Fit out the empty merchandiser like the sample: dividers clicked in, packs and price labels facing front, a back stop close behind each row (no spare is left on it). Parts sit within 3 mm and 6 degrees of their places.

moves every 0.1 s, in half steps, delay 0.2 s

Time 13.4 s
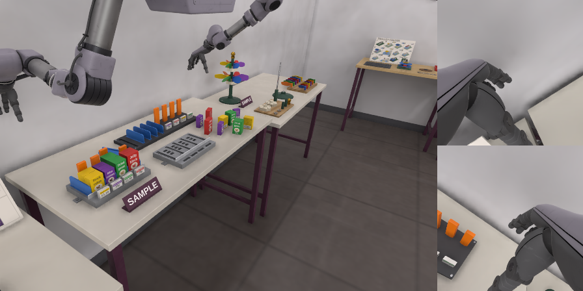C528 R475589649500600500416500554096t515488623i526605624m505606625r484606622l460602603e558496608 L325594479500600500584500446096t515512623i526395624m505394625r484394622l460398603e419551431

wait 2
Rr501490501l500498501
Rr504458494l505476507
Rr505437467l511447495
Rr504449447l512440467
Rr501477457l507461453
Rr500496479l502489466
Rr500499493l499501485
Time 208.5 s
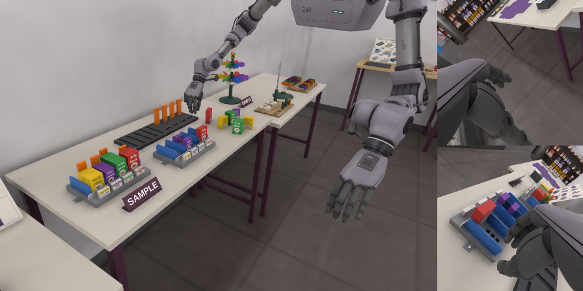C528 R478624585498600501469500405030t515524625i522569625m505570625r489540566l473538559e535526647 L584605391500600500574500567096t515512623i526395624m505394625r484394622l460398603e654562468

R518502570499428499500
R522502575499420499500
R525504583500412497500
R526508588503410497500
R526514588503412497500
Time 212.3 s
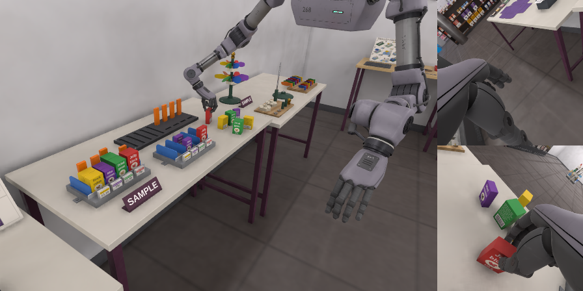C528 R492640629500600500597500477021t515529625i522565626m505565626r489540566l473538559e529541631 L584605391500600500574500567096t515512623i526395624m505394625r484394622l460398603e654562468

Rt501513497i500495499m500494498
R500488500t501512497r500500497l500500497
R500470500i500494499m500493498r500500497
R489454483500510500500l500500498
R471442448499530501500r500500497l500500498
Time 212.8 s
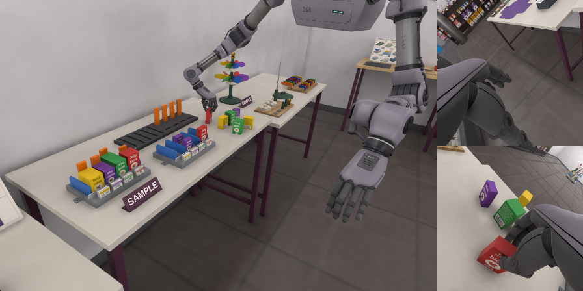C528 R492640629500600500597500476020t515531624i522566626m505565626r489540563l473538557e529541631 L584605390500600500574500567096t515512623i526395624m505394625r484394622l460398603e654562468

R456442416497548500500
R449448403497560500500i500494498r500501497l500501498
R447456394496568501500
R447460394496570501500r500501498l500501498
R447462391497576503500
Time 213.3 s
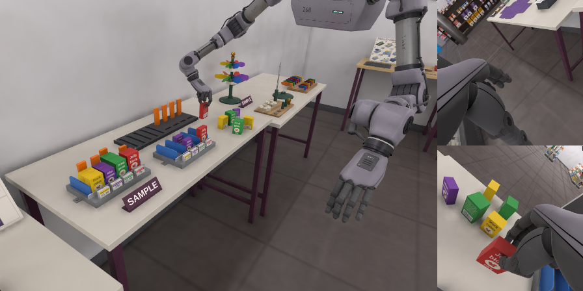C528 R484626614499600500585501448020t515531625i522565626m505565626r489540559l473538554e524530638 L584605390500600500574500567096t515512623i526395624m505394625r484394622l460398603e655562468

R448462393496580504500r500501499l500501498
R452464397497584506500
R455466403498586504500
R461470413498584504500
R468472424497580506500
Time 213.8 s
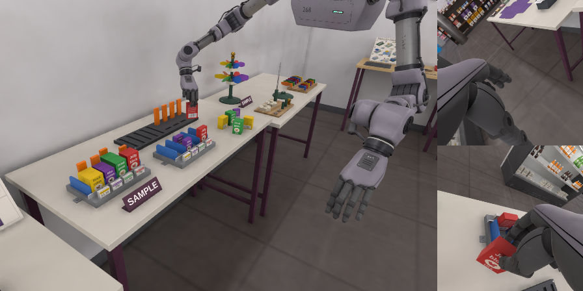C528 R472617589497600500539501408019t515531625i522565625m505565626r488542557l472539552e521524641 L584605391500600500574500567096t515512623i526395624m505394625r484394622l460398603e654562468

R475476431498578507500
R477480437500578506500
R480484442500578506500
R482496454501572507500
R489510467501558507500
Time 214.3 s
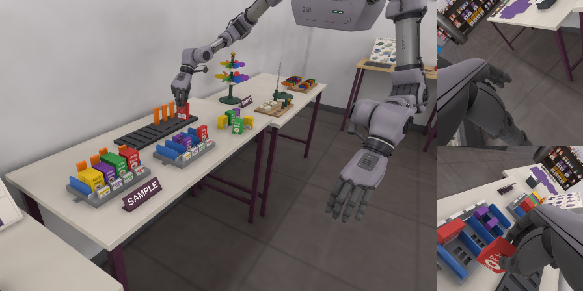C528 R463610567495600504461502408019t515531625i522565625m505565626r488542556l472540551e531535638 L584605391500600500574500567096t515512623i526395624m505394625r484394622l460398603e654562468

R495512483501534504500
hold
R497500500
hold
hold
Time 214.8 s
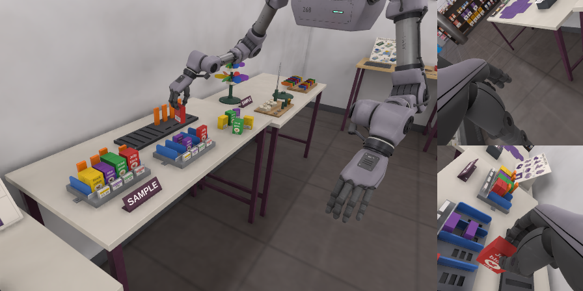C528 R461610559495600506427500432019t515531625i522565625m505565626r488542556l472540551e543552625 L584605390500600500574500567096t515512623i526395624m505394625r484394622l460398603e654562468

hold
B501503497
B504509488
B509519474
B514530460
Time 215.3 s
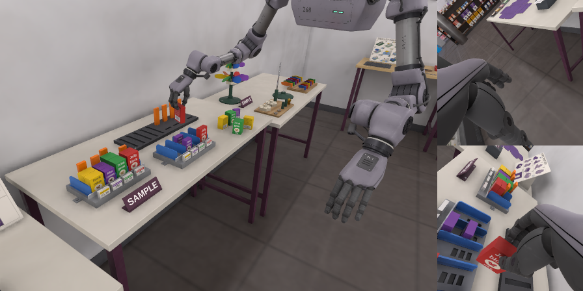C528 R461610560494600507426500432019t515531625i522565625m505565626r488542556l472540551e543552625 L584605390500600500574500567096t515512623i526395624m505394625r484394622l460398603e654562468

B519539447
B522545438
B526551430
B527553427
B528555424
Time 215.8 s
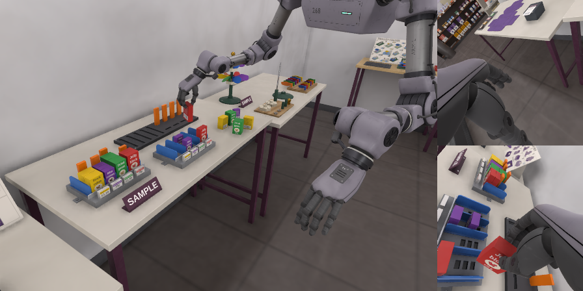C528 R471610566495600507415500447019t515531625i522565625m505565626r488542556l472540551e561552616 L561605377500600500585500552096t515512623i526395624m505394625r484394622l460398603e646562444

B528554424
B527552427
B525548433
B521542443
B517535453
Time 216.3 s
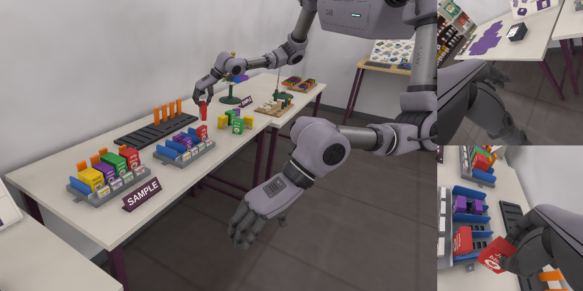C528 R487610571497600508405500469019t515530625i522565625m505565626r488542556l472540551e589552595 L527605365500600500595500530096t515512623i526395624m505394625r484394622l460398603e624562406

B512525465
B507514479
hold
hold
hold
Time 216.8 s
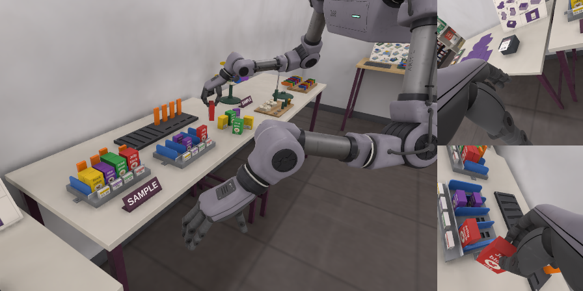C528 R497610572499600509401500485019t515530625i522565625m505565626r488542556l472540551e602552580 L504605363500600500599500514096t515512623i526395624m505394625r484394622l460398603e606562387

hold
hold
hold
R479490487500520500500t500511497r500501499l500501500
R453486474502542500500
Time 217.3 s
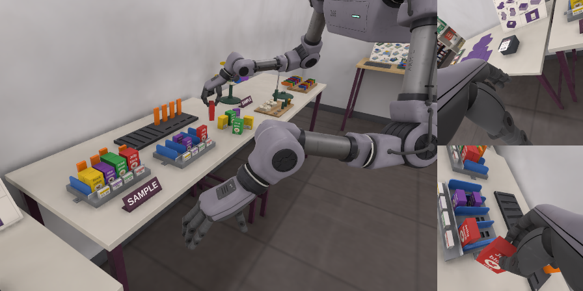C528 R497610572499600509401500485019t515530625i522565625m505565626r488542556l472540551e602552580 L504605363500600500599500514096t515512623i526395624m505394625r484394622l460398603e606562388

R428496458502564500500
R417514453504576499500
R418532449504574499500
R429542454504564499500
R459542474504538499500
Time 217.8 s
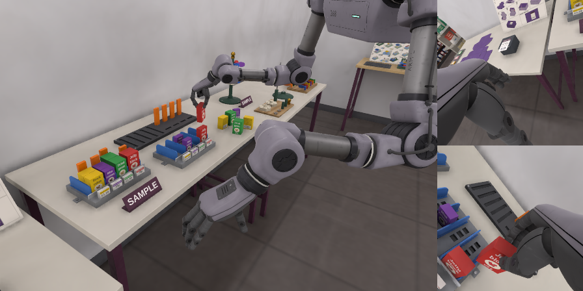C528 R482611564504600509406500533020t515530625i522565625m505565626r488543555l472541551e588564555 L504605363500600500599500514096t515512623i526395624m505394625r484394622l460398603e606562388

R484534490
R500522500
R500508500500500500500
hold
hold
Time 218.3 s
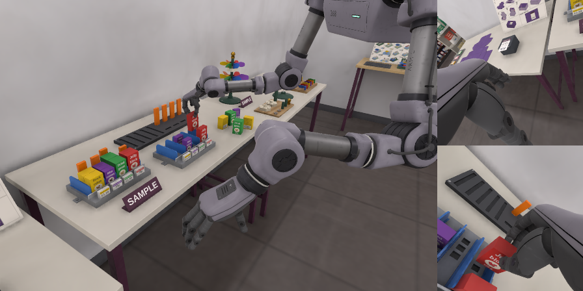C528 R475620559507599510416500554020t515530625i522565625m505565626r488543555l472541551e574566538 L505605363500600500599500514096t515512623i526395624m505394625r484394622l460398603e606562388

R502510499502500500500
R500520498504500499500
R500520498504500499500
R499512498
R499508496
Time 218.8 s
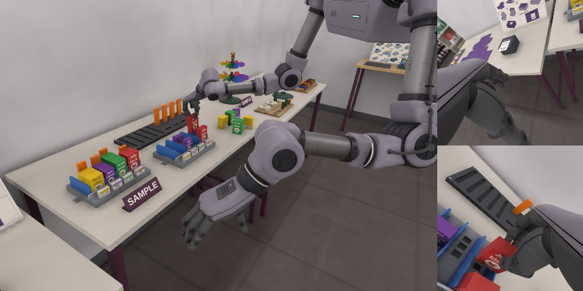C528 R475623559507599512416500554020t515530625i522565625m505565626r488543555l472541551e573566537 L505605363500600500599500514096t515512623i526395624m505394625r484394622l460398603e606562387

R495504495500498502500
R498508500495500505500
R504516507490500506500
R509526513488500507500
R507532512488500507500
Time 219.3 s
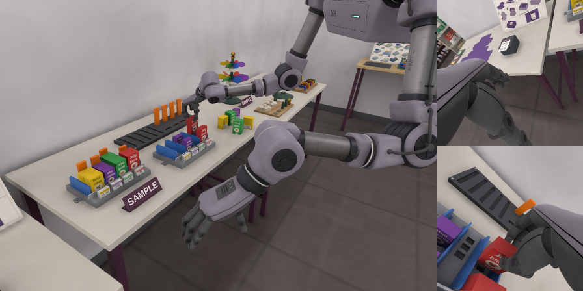C528 R474625558505599510416499554020t514530625i522565625m505565626r488543555l472541551e573566536 L504605363500600500599500514096t515512623i526395624m505394625r484394622l460398603e606562387

R504532509490500506500
R501528504
R502522500
R500514498
hold
